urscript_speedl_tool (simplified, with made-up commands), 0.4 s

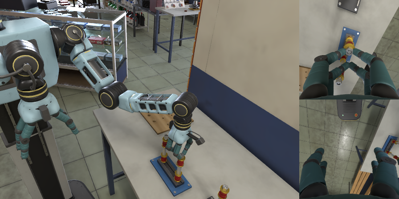R -252 410 407, 0 100 0, 74 0 67, 112, tips 19 -66 131, 19 66 131, -19 66 131, -19 -66 131. L 129 619 557, 1 100 0, -70 1 -71, 11, tips 18 14 130, 19 -13 130, -19 -6 127, -19 5 127. Base. Camera 802, 2 57 82, 100 -3 0

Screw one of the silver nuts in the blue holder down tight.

right: speedl(in_tool([0.000, 0.001, 0.000, 0.00, 0.00, 0.00]), a=5)
right: rq_move(0)
right: set_thumb([0.000, 0.000, 0.000])
right: set_index([0.000, 0.000, 0.000])
right: set_middle([0.000, 0.000, 0.000])
right: set_ring([0.000, 0.000, 0.000])
left: speedl(in_tool([0.018, -0.036, 0.001, 0.00, -0.01, 2.18]), a=5)
left: rq_move(255)
left: set_thumb([0.000, 0.003, 0.003])
left: set_index([0.000, -0.003, 0.003])
left: set_middle([0.000, -0.005, 0.005])
left: set_ring([0.000, 0.005, 0.003])
set_base([0.000, 0.000, 0.000])
